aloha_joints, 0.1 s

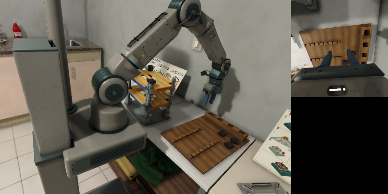R joints 7 39 -1 92 1 49 -99, 614 -72 193, 0 0 -100, 100 2 0, 49. Torso joints 598. Base. Camera -148 -513 604, 52 71 -47, 83 -54 11
[0.114, 0.687, -0.020, 1.602, 0.014, 0.852, -1.727, 0.45, 0.598, 0.000, 0.000, 0.000]

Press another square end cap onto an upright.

[0.179, 0.807, -0.014, 1.476, 0.011, 0.858, -1.785, 0.45, 0.598, 0.000, 0.000, 0.000]
